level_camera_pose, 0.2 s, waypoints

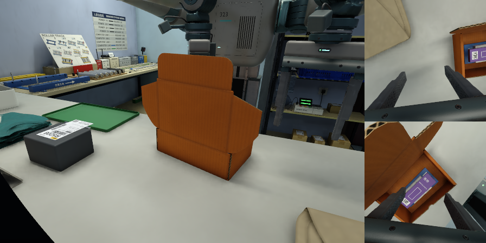R 44 163 561, 3 100 1, 0 -1 100, 96. L 263 162 397, 0 100 0, -79 0 61, 96. Base. Camera 311, 1 37 93, 100 -2 0
R511541390503600501500499600096 L566541349500600500421500561096 B500500500

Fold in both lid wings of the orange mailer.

R506535393503600503465498594096 L558534352500600500429500570096
